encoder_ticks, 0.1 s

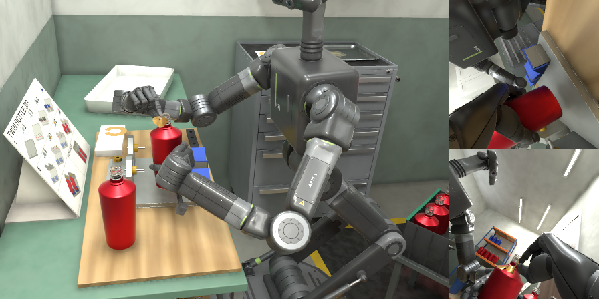R joints 54 14 -29 71 141 -82 -72, 464 6 253, -35 88 -31, -12 29 95, 0, tips 15 38 123, 17 52 125, 6 43 72, -10 41 64, -22 40 58. L joints 39 36 -30 101 114 -76 -141, 446 59 124, 46 -82 -34, 88 48 2, 69, tips 16 -2 126, 22 -86 126, 5 -86 126, -12 -86 122, -27 -101 104. Torso joints 248. Base. Camera 554 1194 762, -21 -86 -46, -98 21 5
2657,2212,1713,2857,3647,1110,1231,0,15,38,123,17,52,125,6,43,72,-10,41,64,-22,40,58,2487,2454,1710,3192,3347,1186,443,69,16,-2,126,22,-86,126,5,-86,126,-12,-86,122,-27,-101,104,248,0,0,2048

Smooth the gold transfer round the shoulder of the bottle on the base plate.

2657,2212,1713,2858,3647,1110,1231,0,15,38,124,17,56,126,6,43,75,-10,41,66,-22,40,60,2488,2455,1710,3193,3347,1186,446,55,14,-54,118,20,-57,122,5,-70,123,-12,-78,121,-27,-100,105,248,0,0,2048
